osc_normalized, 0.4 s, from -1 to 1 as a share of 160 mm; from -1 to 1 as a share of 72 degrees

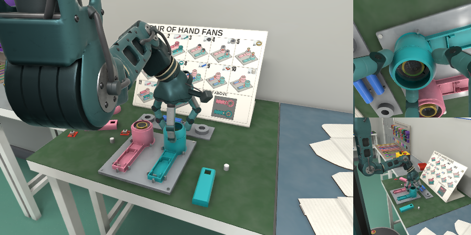R 336 118 72, 2 -1 -100, -93 36 -2, 54, tips 0 -34 152, 31 18 152, -31 18 152. Base. Camera -22 -266 422, 59 62 -51, 72 -69 0

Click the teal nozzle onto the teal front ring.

[-0.002, -0.004, -0.043, 0.000, 0.000, 0.000, 0.51, 0.000, 0.134, -0.094, -0.146, -0.087, -0.157, 0.143, -0.085, -0.151, 0.000, 0.000, 0.000]
